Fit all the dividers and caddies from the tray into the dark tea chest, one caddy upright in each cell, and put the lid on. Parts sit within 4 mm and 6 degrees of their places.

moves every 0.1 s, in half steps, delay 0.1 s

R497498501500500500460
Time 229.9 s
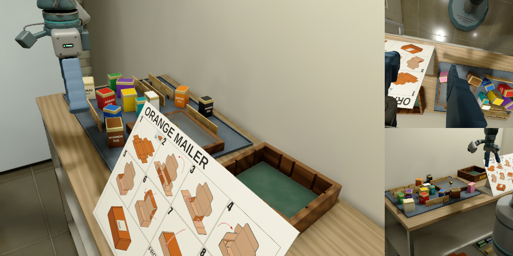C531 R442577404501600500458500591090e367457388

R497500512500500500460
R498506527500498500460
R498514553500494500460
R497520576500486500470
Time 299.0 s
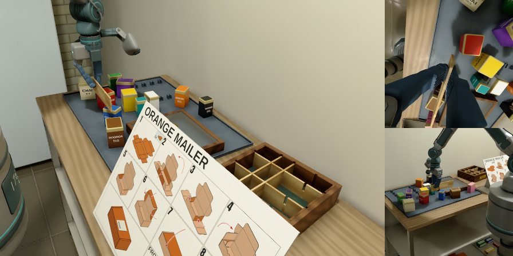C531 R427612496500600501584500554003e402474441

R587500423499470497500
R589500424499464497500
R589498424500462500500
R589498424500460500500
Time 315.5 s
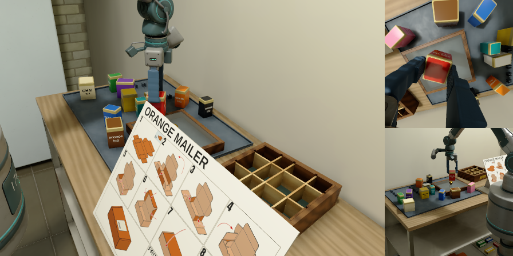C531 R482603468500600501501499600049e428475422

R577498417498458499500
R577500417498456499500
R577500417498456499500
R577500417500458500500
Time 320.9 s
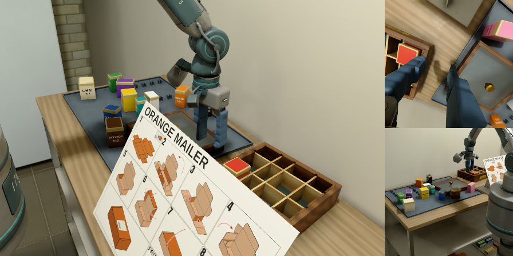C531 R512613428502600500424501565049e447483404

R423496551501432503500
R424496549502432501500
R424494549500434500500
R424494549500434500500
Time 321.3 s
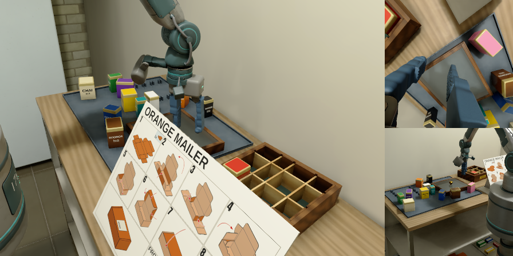C531 R496613440501600501403501524049e440478410

R424496549499432502500
R427496548499432502500
R427494548499432502500
R425494547499432502500
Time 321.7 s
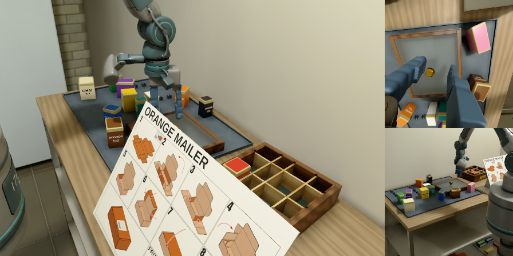C531 R481612450501600500403502475049e432474416

R424496549502434501500
R426496550502434501500
R424496549499432502500
R421496550499432502500
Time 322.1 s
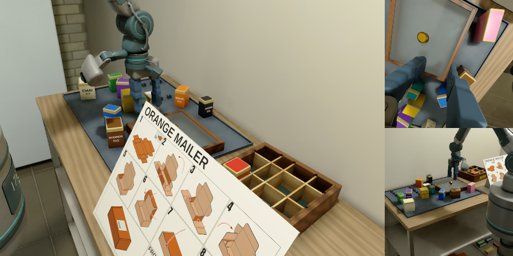C531 R464612463501600501430501428049e422471424

R416496552500442500500
R413496555500456500500
R418500553500472500500
R432506546501486503500
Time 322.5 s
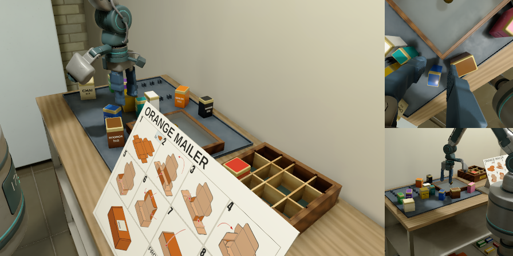C531 R449612473502600500460501408049e414471429

R451514530
R470518516
R485514505
R494506500
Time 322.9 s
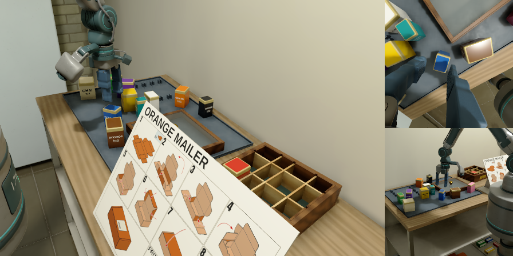C531 R439614480501600500466500406049e410472435

hold
hold
hold
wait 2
R502496496
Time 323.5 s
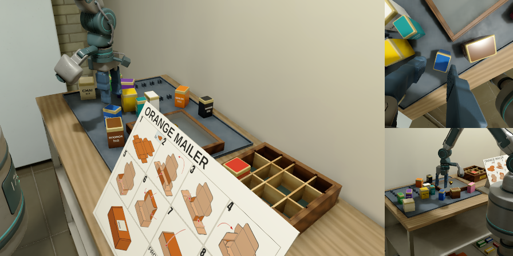C531 R438616481500600500466500406049e410473435

hold
hold
hold
R499514497
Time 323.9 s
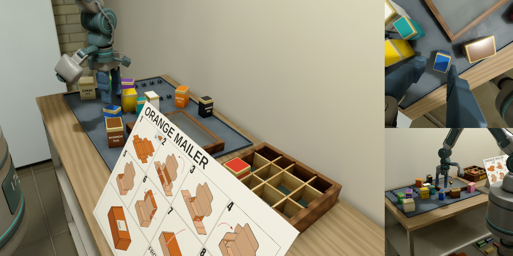C531 R438615481500600500466500406049e410473435

R499530497
R498542495
R498544495
R499538497
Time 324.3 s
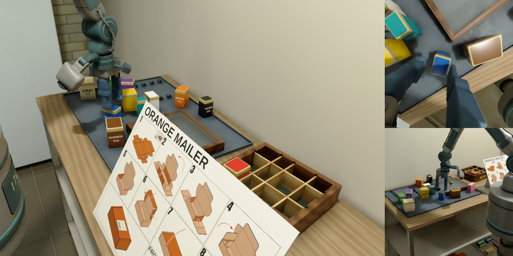C531 R438622480500600500466500406049e412476438

R501528503
R499514502
hold
hold
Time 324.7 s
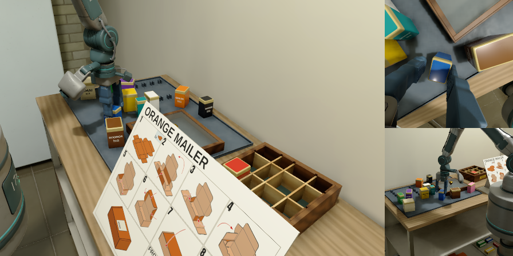C531 R438628481500600500466500406049e414481441

R499496497501500498460
R501496498501500498460
R499498497500498500460
R499498497500500500460
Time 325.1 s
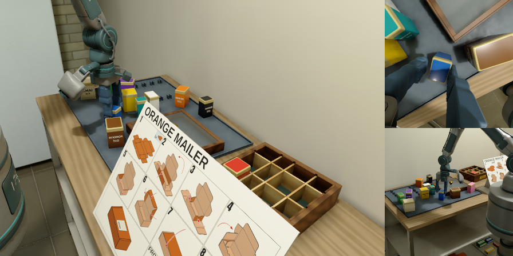C531 R438627481501600500466501406038e413480441

R499498497500500500490
R499498497500500500490
R499498497500500500490
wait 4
R499482497
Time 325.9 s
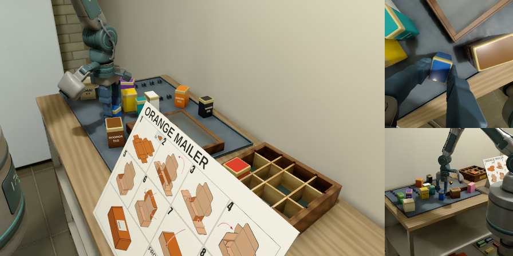C531 R438627481501600501466501406037e413480441

R499462497
R499438497
R502424496
R511408494
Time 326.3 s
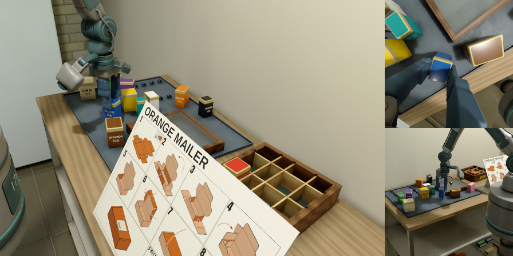C531 R438619481501600501466501406037e411476438

R526404489
R558426474500502500500
R587460460500504500500
R605486454499508502500
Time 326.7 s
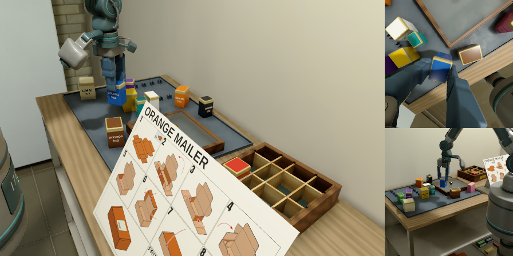C531 R446603477501600501465501406037e409467428

R608494453500512500500
R606496452501516498500
R606496450499518497500
R606496450499518497500
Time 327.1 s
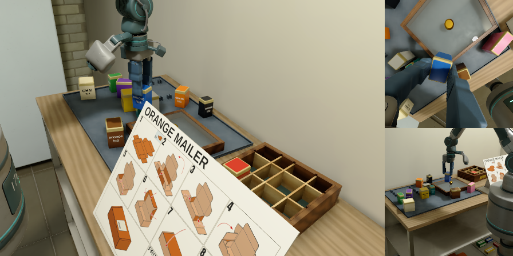C531 R468602468500600501457501410037e420469422

R608498453499518497500
R606498452501518498500
R606498452501518498500
R606496452501518498500
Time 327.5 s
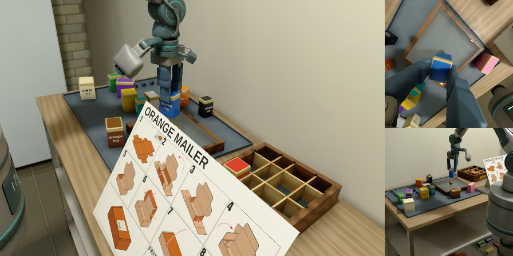C531 R491602458500600501446500416037e431474417

R606496452501518498500
R605498454501518498500
R607498455499518497500
R607498455499518497500
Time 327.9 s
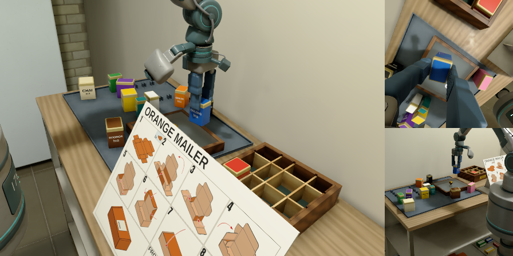C531 R513602448500600501435501424037e442481412

R606496452501518498500
R606496452501516498500
R605496454501514498500
R602500457499512497500
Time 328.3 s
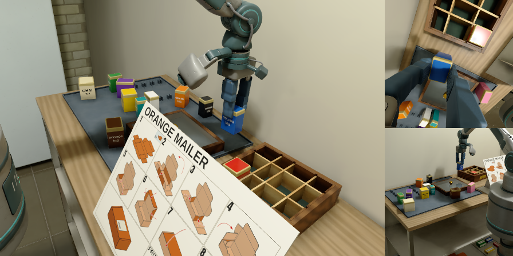C531 R535601438500600501427500432037e454493408

R595502458499508497500
R581506464
R566512471
R542516482501500498500
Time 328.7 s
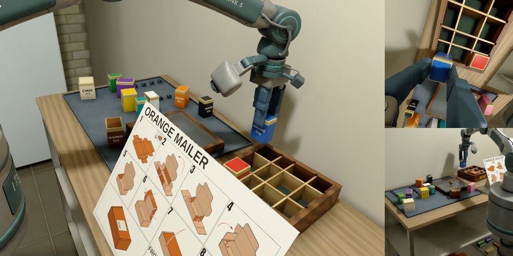C531 R554602430500600500423500436037e465511404

R520518489
R504510495
hold
hold
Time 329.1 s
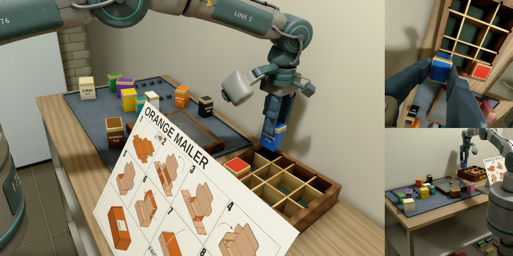C531 R559606427500600500423501436037e468522402

hold
hold
R495496502
R492496503
hold
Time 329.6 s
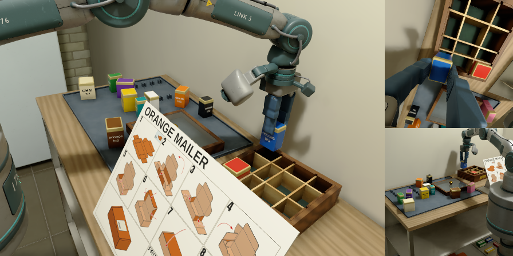C531 R559606428501600500423501436037e468521402

hold
hold
R496504498
R496512498
R496522498
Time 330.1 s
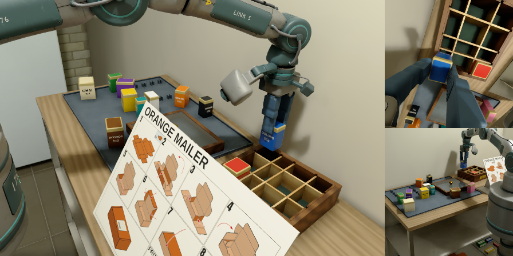C531 R558606428501600500423501436037e468521403

R498528499
R496530498
R496528498
R496530500
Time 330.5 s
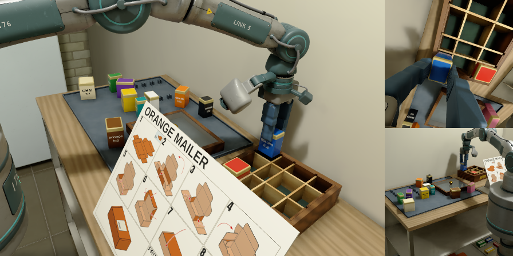C531 R558612428500600500423501436037e469524403

R496534500
R496540500
R496540500
R496532500
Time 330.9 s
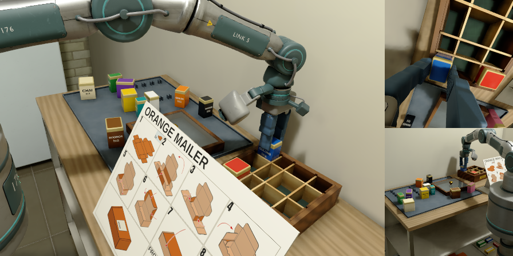C531 R558620428500600500423501436037e470529403

R496520500
R496506498
hold
hold
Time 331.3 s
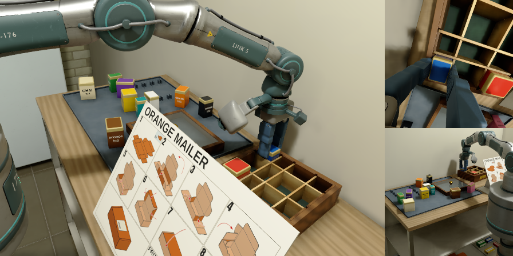C531 R559625428501600500423501436037e470532403

hold
R496496500500500500510
R496498500500500500506
hold
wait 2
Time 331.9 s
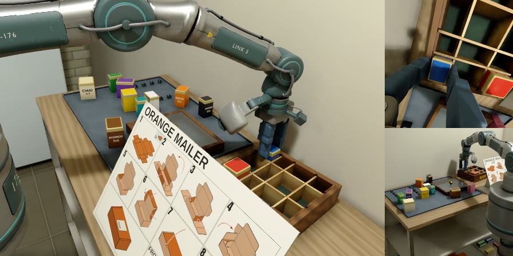C531 R559625428500600500423501436043e470532403

hold
R496486500
R494468498
R485450505
R468442520
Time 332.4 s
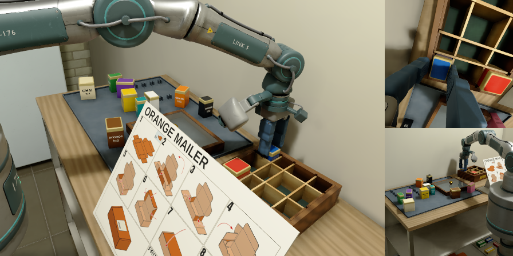C531 R558622428501600500423501436043e470531403

R448448544500500500522
R430466562
R417482572
R414492575
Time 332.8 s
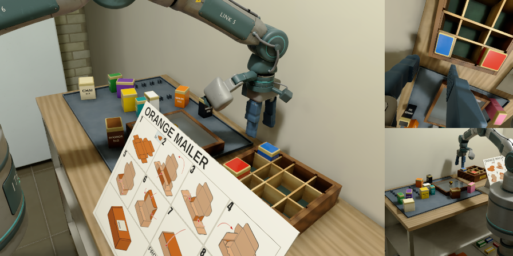C531 R547614437501600501423501436065e465515407

R414494575500502500500
R414496575
R414494575500502500500
R414494575500504500500
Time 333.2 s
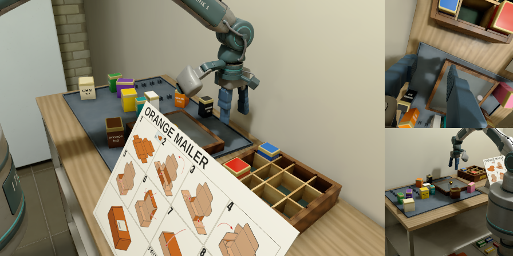C531 R530613453501600500423501437065e456503415

R414494575
R414496573501504503500
R416496574501504503500
R414496573501504503500
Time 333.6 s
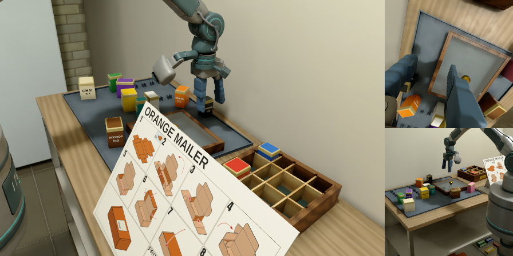C531 R513613469501600500421501439065e447496424

R414494573500504500500
R414494573500504500500
R414496573502504501500
R416496574502504501500
